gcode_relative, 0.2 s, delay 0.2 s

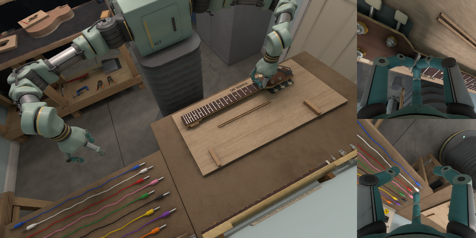R 420 -483 165, 0 0 -100, -36 93 0, 80, tips 0 -48 147, 42 24 147, -42 24 147. L 409 333 50, 0 -10 -99, 86 -51 5, 4, tips 0 8 131, 12 -7 133, -6 -3 132. Base. Camera 825 -177 739, -53 9 -84, 41 90 -16

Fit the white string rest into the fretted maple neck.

T1 G91 G1 X0.0 Y0.0 Z0.0 A0.0 B0.0 C0.0 S79.8
T2 G91 G1 X0.3 Y-0.5 Z-0.4 A0.0 B0.0 C0.0 S9.1
T2 M100 (thumb) 0.0 3.4 0.4
T2 M100 (index) 2.9 -2.2 0.6
T2 M100 (middle) -2.7 -1.6 0.5
